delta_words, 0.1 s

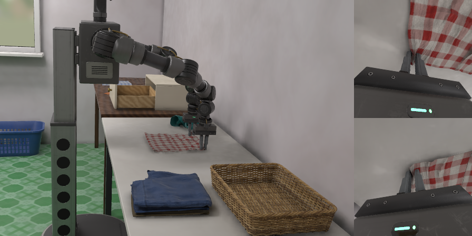R 176 652 2006, -1 100 0, -98 -1 -22, 11. L 123 652 2240, -1 100 0, -98 -1 -22, 12. Base. Camera 666, 1 24 97, 100 -6 0

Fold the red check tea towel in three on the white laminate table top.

R left 2 down 2 tipaway 0 close 2 L left 2 down 2 tipaway 0 close 2 B500500500
